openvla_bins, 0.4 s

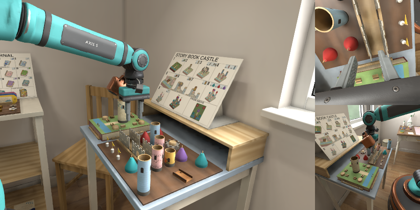R -93 46 837, -4 96 29, -86 11 -50, 41. Camera 415, 4 -96 -29

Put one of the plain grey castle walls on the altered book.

128 141 131 127 124 127 81
